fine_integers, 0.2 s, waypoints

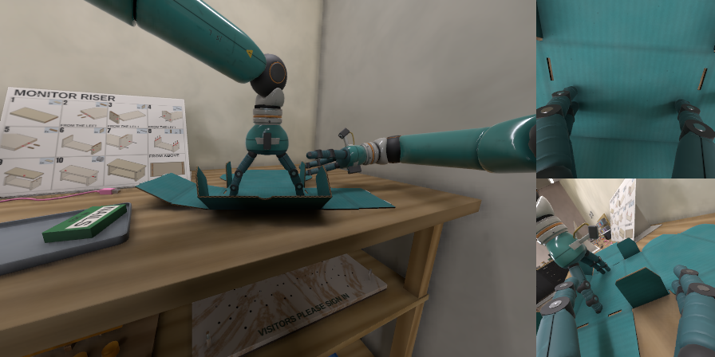R 667 -136 66, 4 99 -16, 91 -11 -41, 126, tips 0 -75 146, 12 73 147, -12 74 147. L 579 -18 16, 7 2 -100, -3 -100 -2, 126, tips 0 78 144, 12 -74 146, -12 -75 146. Base. Head -3 13. Camera 187 -4 137, 97 -5 -23, -5 -100 0
66685,-13585,6629,-15489,-9505,-8630,12610,0,-7523,14567,1151,7339,14671,-1152,7392,14676,57949,-1817,1572,-31222,473,-1161,12610,0,7839,14380,1152,-7380,14636,-1152,-7461,14637,0,0,0,-469,2286

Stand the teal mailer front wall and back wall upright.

66837,-13559,6325,-15486,-9475,-8598,12535,0,-7452,14560,1152,7373,14658,-1152,7378,14682,57931,-1518,-24,-31013,481,-1017,12053,0,7216,14691,1152,-7381,14632,-1152,-7317,14632,8,-28,1,-559,2262
